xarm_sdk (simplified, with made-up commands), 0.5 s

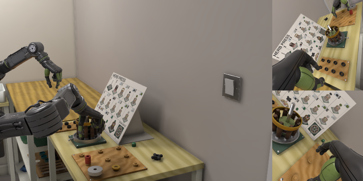R 432 -217 102, 0 0 -100, 98 20 0, 78, tips 15 0 125, 24 93 126, 6 93 125, -10 40 65, -21 39 59. L 425 245 214, 0 -1 -100, -64 77 0, 12, tips 15 -28 124, 15 -66 126, 7 -43 74, -10 -40 66, -21 -39 60. Base. Camera -76 -1425 614, 50 83 -24, 86 -52 0
right.set_servo_cartesian([432.4, -216.8, 101.9, 179.9, -0.1, 101.7])
right.set_gripper_position(689)
right.move_thumb(15.0, 0.1, 124.7)
right.move_index(23.5, 93.1, 126.0)
right.move_middle(6.1, 92.7, 125.4)
right.move_ring(-9.7, 40.3, 65.5)
right.move_little(-21.1, 39.3, 59.1)
left.set_servo_cartesian([424.6, 245.2, 214.4, -179.8, -0.2, -140.1])
left.set_gripper_position(103)
left.move_thumb(15.1, -27.8, 124.2)
left.move_index(14.8, -65.8, 125.6)
left.move_middle(6.5, -43.1, 73.7)
left.move_ring(-9.6, -40.4, 65.9)
left.move_little(-21.1, -39.0, 59.6)
base.move(0.0, 0.0, 0.0)

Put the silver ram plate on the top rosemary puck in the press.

right.set_servo_cartesian([396.9, -325.0, 71.3, 180.2, -0.1, 94.3])
right.set_gripper_position(692)
right.move_thumb(15.1, -0.4, 124.4)
right.move_middle(6.1, 92.8, 125.4)
right.move_ring(-9.7, 40.3, 65.1)
right.move_little(-21.2, 38.5, 59.8)
left.set_servo_cartesian([424.4, 244.5, 214.6, -179.8, -0.1, -140.1])
left.set_gripper_position(98)
left.move_thumb(15.0, -28.0, 124.2)
left.move_index(14.6, -65.5, 125.6)
left.move_middle(6.4, -42.8, 73.3)
left.move_ring(-9.6, -40.5, 65.7)
left.move_little(-20.9, -38.9, 59.6)
